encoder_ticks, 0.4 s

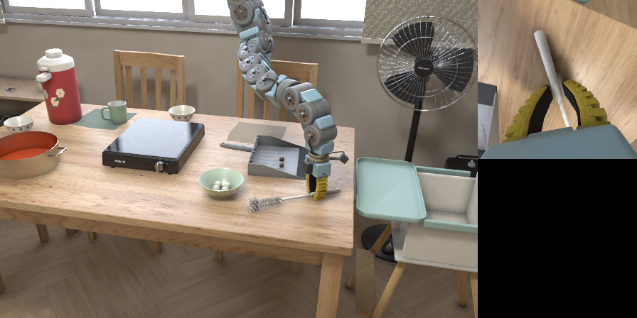R joints -76 8 28 14 49 -31 -73, 539 338 8, 0 0 -100, 85 53 0, 22. Torso joints 314. Base. Camera 1860 350 819, -87 -18 -46, -20 98 0
1179,2143,2366,2210,2603,1691,1222,22,314,0,0,2048

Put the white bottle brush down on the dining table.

1179,2143,2366,2211,2603,1691,1224,36,314,0,0,2048
